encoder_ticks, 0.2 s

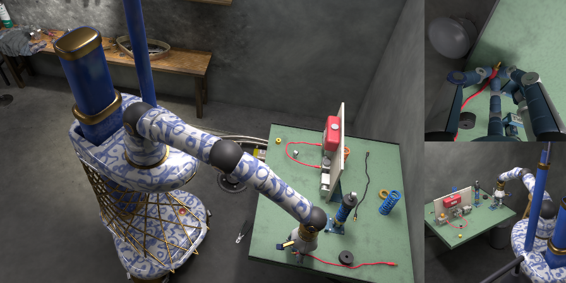R joints 1 75 18 54 -20 55 -100, 661 86 676, -2 2 -100, -46 89 3, 10, tips 0 -15 147, 10 7 146, -10 6 147. Torso joints 475. Base. Camera 743 -520 1923, -38 51 -77, 80 60 0
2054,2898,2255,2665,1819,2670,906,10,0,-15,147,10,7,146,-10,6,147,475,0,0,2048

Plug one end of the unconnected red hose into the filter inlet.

2054,2900,2255,2665,1819,2670,905,0,0,-7,144,3,2,142,-3,2,143,475,0,0,2048
